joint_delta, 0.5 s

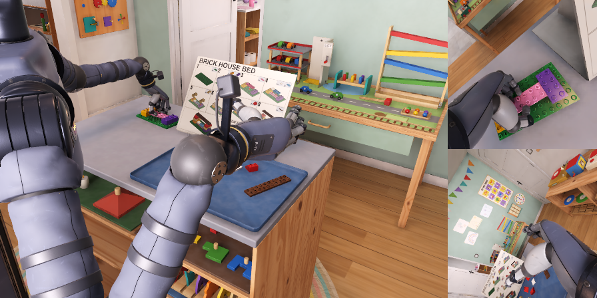R joints 0 38 30 141 73 -60 95, 441 -244 1174, 40 92 3, 90 -39 -19, 96, tips 15 -12 123, 21 106 124, 4 106 125, -13 107 122, -28 104 102. L joints 22 60 -7 52 66 -67 -3, 466 656 793, -22 -24 -95, -87 -40 30, 15, tips 20 -25 108, 18 -64 107, 6 -45 63, -10 -43 56, -22 -42 50. Torso joints 681. Base. Camera 123 -782 1421, 36 80 -47, 92 -40 2

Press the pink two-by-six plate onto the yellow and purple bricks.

R506502492500493500506500 L510493494481497499489486t501484491i501510498m500501500r500500500l500500500 B500500500
